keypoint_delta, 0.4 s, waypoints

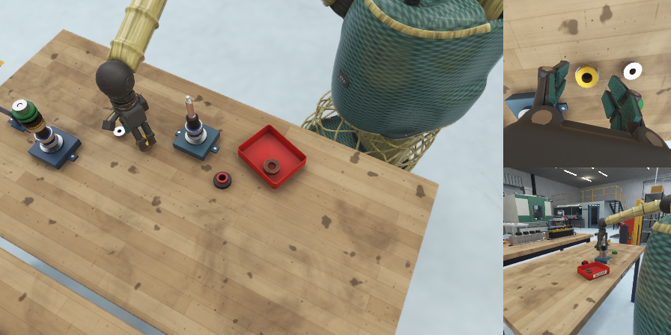R -315 905 614, 0 100 0, -64 0 77, 69. Camera 966, 1 87 49, 100 -1 0

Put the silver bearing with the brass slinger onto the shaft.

R500536500
